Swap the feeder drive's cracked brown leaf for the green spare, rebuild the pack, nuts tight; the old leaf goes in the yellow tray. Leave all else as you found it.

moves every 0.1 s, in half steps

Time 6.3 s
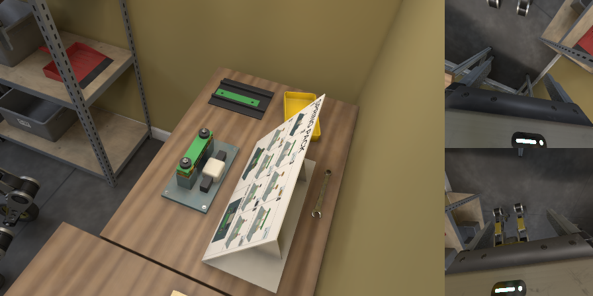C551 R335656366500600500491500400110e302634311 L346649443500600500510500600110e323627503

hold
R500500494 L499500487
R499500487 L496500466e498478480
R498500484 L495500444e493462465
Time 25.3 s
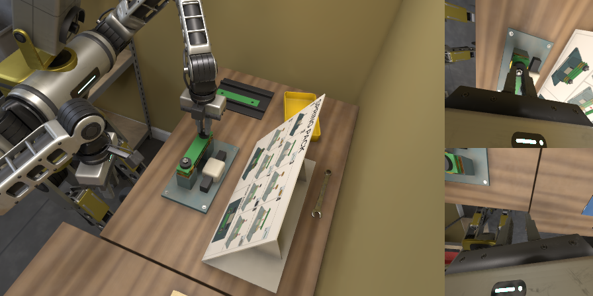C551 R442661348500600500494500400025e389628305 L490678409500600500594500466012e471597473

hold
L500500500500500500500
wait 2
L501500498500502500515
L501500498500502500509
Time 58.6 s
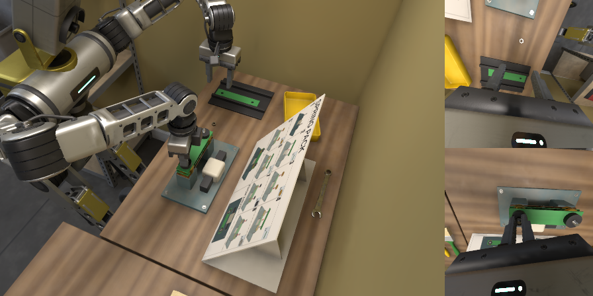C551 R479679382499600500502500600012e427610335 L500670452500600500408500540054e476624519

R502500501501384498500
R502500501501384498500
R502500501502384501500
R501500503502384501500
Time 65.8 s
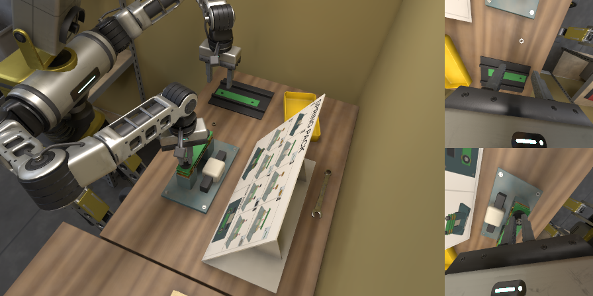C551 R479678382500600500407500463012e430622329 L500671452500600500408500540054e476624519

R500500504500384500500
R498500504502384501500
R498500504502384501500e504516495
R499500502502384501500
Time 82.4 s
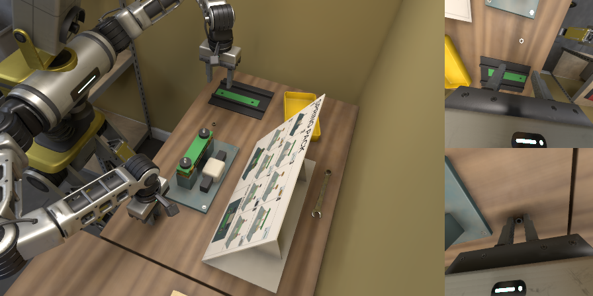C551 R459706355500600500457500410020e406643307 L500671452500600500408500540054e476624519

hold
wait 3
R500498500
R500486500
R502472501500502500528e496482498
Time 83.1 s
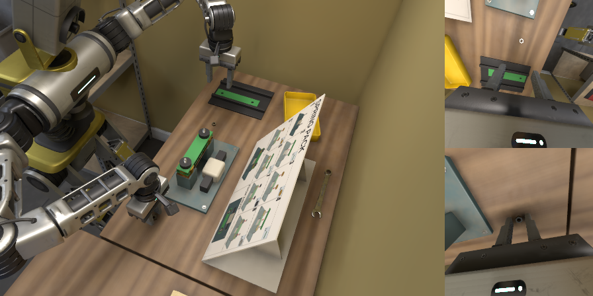C551 R459704355500600500457500410026e406643307 L500670452500600500408500540054e476624519

R501458503500516500500e497474501
R502448505500530500500
R507438509500540500500
R510432513500546500500
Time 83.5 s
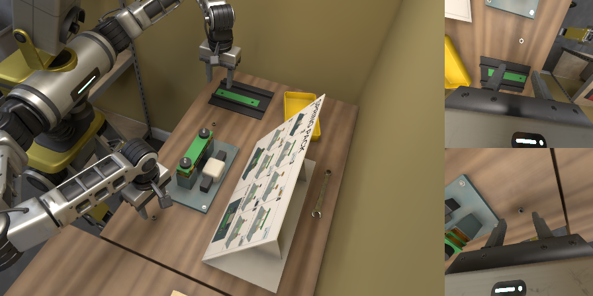C551 R460692356500600500436500423054e406637308 L500671452500600500408500540054e476624519

R513430520500548500500
R518432531500550500500
R529436546500556500500
R539440559499560502500e554454543
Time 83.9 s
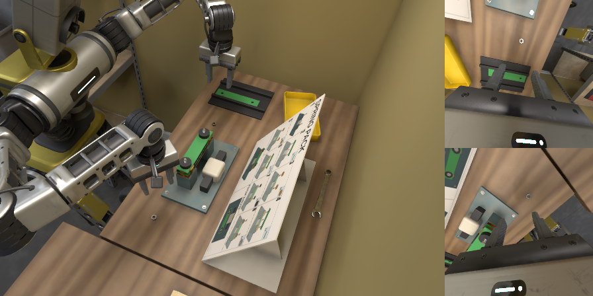C551 R465678364500600500411500454054e412630312 L500670452500600500408500540054e476624519

R547450571499566502500e563450558
R551462581500568500500
R549478580501564498500
R544490572501556498500
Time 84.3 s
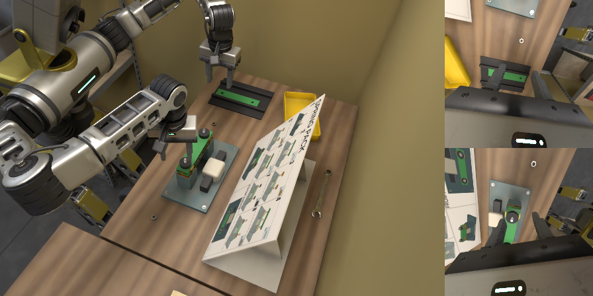C551 R475670381500600500400500501054e426621326 L500671452500600500408500540054e476623519

R539496559500548500500
R532500550500540500500
R527504541501532498500
R522504535501526498500
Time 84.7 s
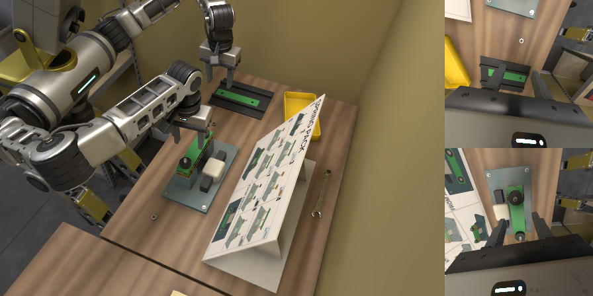C551 R482671391500600500404500529054e434619336 L500671452500600500408500540054e476623519

R520504530500522500500
R515506526500518500500
R507504514500510500500
hold
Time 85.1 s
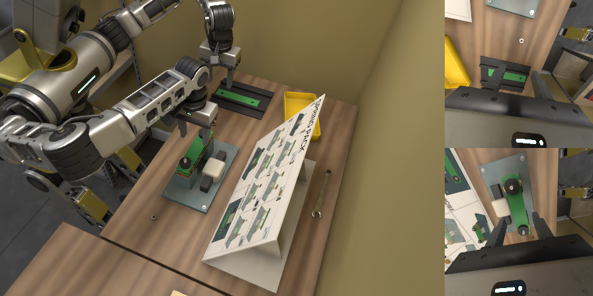C551 R485671396499600500408499539054e437619342 L500671452500600500408500540054e476624519

hold
hold
hold
R500522500
R501544498e502512494
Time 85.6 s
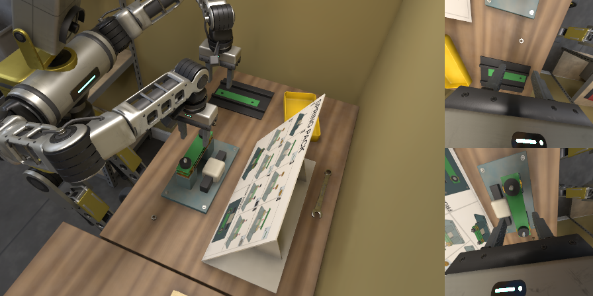C551 R485673396500600500408500539054e437619341 L500670452500600500408500540054e476624519

R501556498
R500554500
R498546499
R498534499501500498500
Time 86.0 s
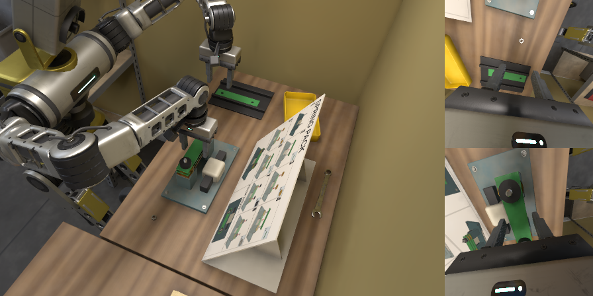C551 R485685395500600500408500539054e439623340 L500671452500600500408500540054e476624519

R500518500
hold
hold
R500500500500500500460
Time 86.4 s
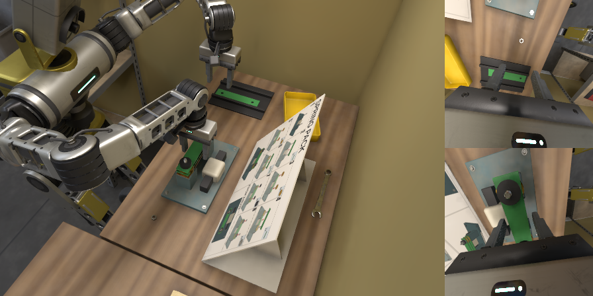C551 R485687396500600500408500539054e439624340 L500671452500600500408500540054e476624519

R500500500500500500460
R500500500500500500460
R500500500500500500490
R500500500500500500490
R500500500500500500490
R500498500
R500488500
R500474500
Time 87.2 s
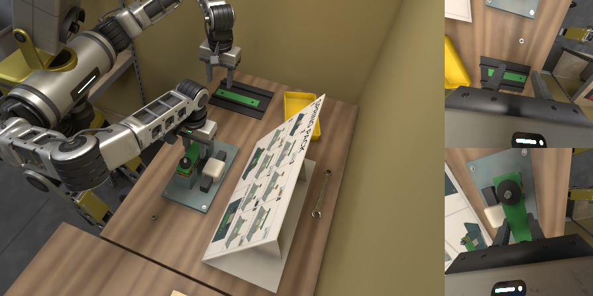C551 R485686395500600500408500539035e439624340 L500671452500600500408500540054e476624519

R500466500
R500464500
R500464500
R500466500
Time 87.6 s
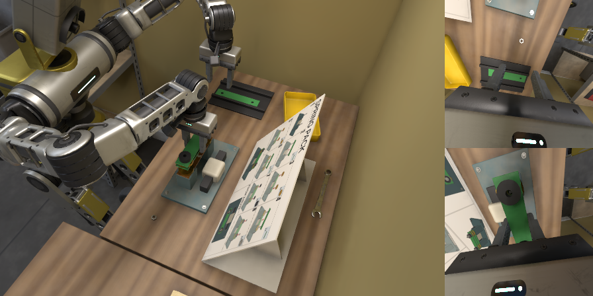C551 R485679395500600500408500539035e438621340 L500671452500600500408500540054e476624519

R500468500
R498470495 L498500495
R489472474 L493500474
R478478448 L485498446
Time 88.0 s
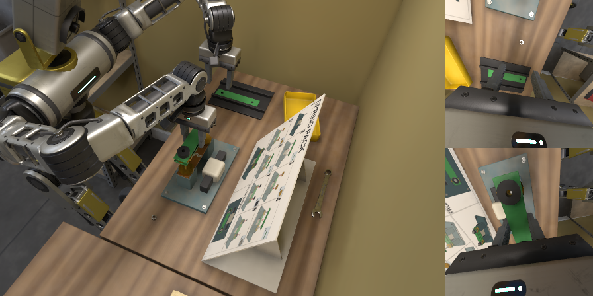C551 R484673393500600500408500539035e436619339 L500671449500600500408500540054e477623517

R468488424 L477498419
R463496411e445500434 L472498404e525472422
R460502406 L470498397e523470412
R460508408 L470500397e518476408
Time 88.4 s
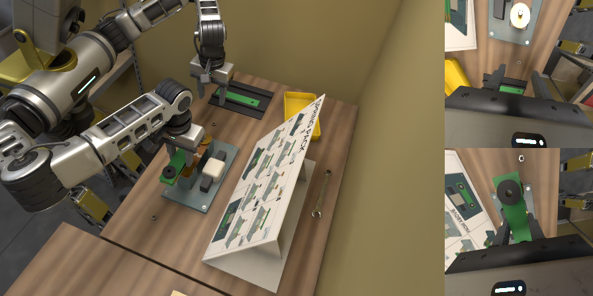C551 R477672378500600500408500539035e424619325 L495670433500600500408500540054e482617501

R460512408 L470502397
R461516409 L470504397
R461518409 L472508398
R461522409 L473512403
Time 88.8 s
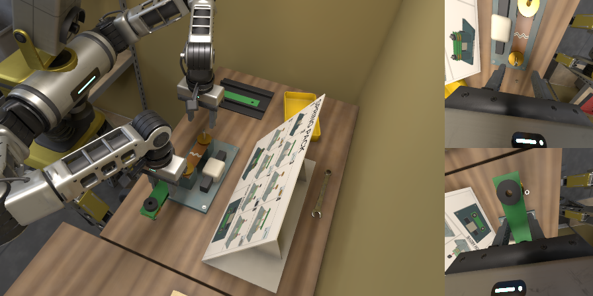C551 R467676355501600501408500539035e409625312 L488671407500600500408500540054e484615479

R463528411e433524464 L479516424
R463536416 L486518449
R465544421 L495514476
R468554429
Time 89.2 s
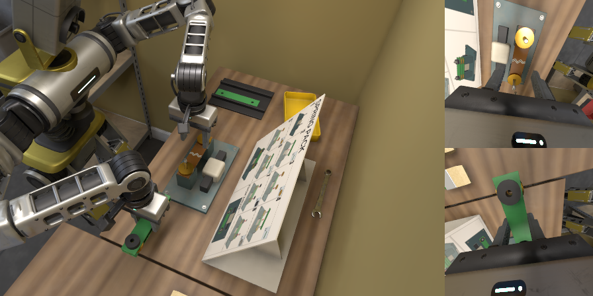C551 R459684336500600500408500539035e394632305 L484675395500600500408500540054e484616467

R477554450
R487546473
R496526490
hold
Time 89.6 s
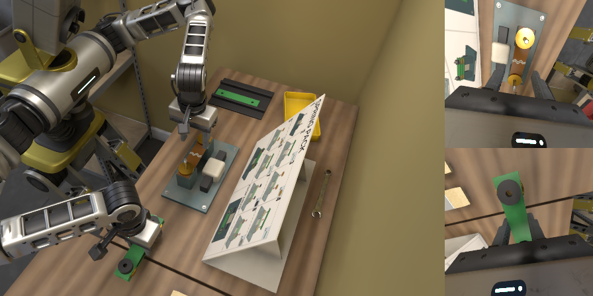C551 R456694329500600500408500539035e389637303 L484675395500600500408500540054e484616468

R500496500
hold
hold
hold
L499520502
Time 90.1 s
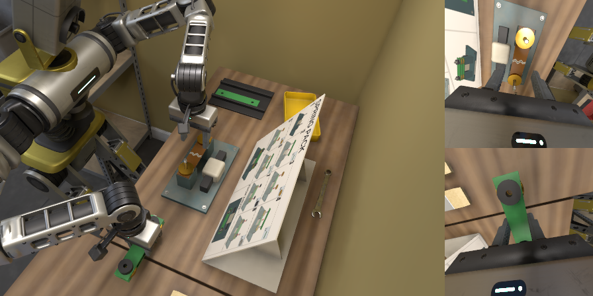C551 R456694329500600500408500539035e389637303 L484675395500600500408500540054e484616468

L499540502
L500550500500498500500e506514496
L500550500
L498542499
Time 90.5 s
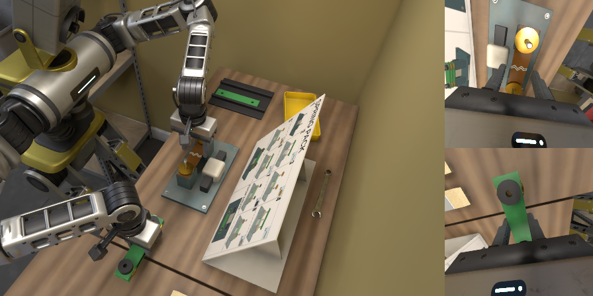C551 R456694329500600500408500539035e389637303 L484685395500600500408500539054e485620467

L500532500
L500518500
hold
hold
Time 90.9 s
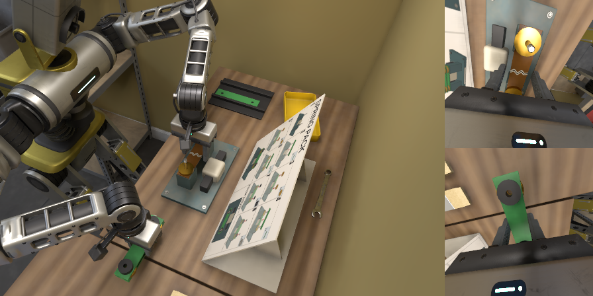C551 R456694329500600500408500539035e389637303 L484689395500600500408500539054e486622467

L499500502500500500460
L500500500500500500460
L500500500500500500460
L500500500500500500490
L500500500500500500490
L500500500500500500490
L500496500
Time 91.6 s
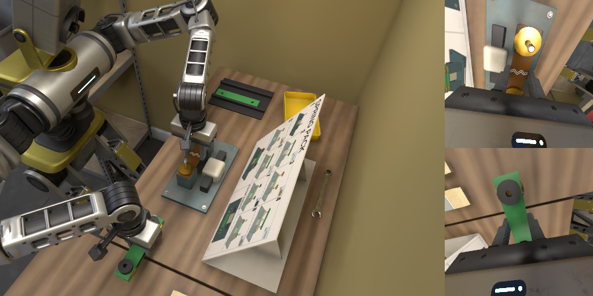C551 R456694329500600500408500539035e389637303 L484689395500600500408500539035e486622467

L500484500
L500468500
L499460502
L500458500
